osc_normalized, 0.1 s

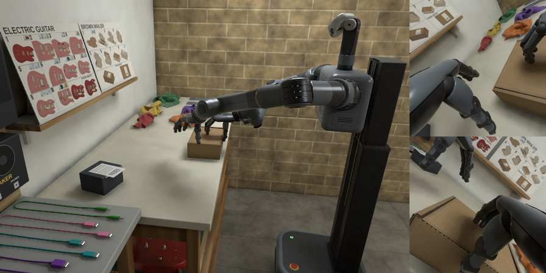R 614 47 930, 43 8 -90, 89 14 44, 72, tips 16 -16 119, 26 72 124, 6 73 125, -15 70 120. L 690 201 975, 15 -18 -97, -80 56 -23, 96, tips 17 13 122, 29 -103 124, 6 -107 124, -18 -107 121. Base. Camera 364 1425 1465, 19 -91 -37, -98 -21 2

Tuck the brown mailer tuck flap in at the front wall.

[0.034, 0.004, -0.001, 0.000, 0.000, 0.000, -0.49, 0.000, 0.000, 0.000, 0.000, 0.000, 0.000, 0.000, 0.000, 0.000, 0.000, 0.000, 0.000, 0.000, 0.000, 0.000, 0.000, 0.000, 0.000, -1.00, 0.000, 0.000, 0.000, 0.000, 0.000, 0.000, 0.000, 0.000, 0.000, 0.000, 0.000, 0.000, 0.000, 0.000, 0.000]
